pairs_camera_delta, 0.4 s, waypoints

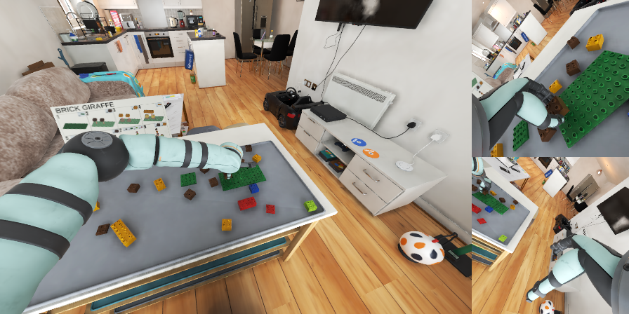R 437 41 203, 0 73 68, 0 -68 73, 81, tips 13 -10 103, 18 89 104, 3 90 105. L -36 66 655, 0 73 68, 29 65 -70, 29, tips 13 -18 105, 17 -60 105, 3 -60 105. Base. Head 0 31. Camera 552, 0 -73 -68

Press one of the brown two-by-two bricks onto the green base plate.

R: position x=+1 y=+0 z=+0 rotation rx=+0.0 ry=-0.1 rz=+0.2 | L: position x=+0 y=-1 z=+0 grip=-15 thumb thumb_x=-1 thumb_y=-3 thumb_z=-1 index index_x=+1 index_y=+2 index_z=+0 middle middle_x=+0 middle_y=+1 middle_z=+0 | base forward=+0 left=+0 turn_left=+0.0
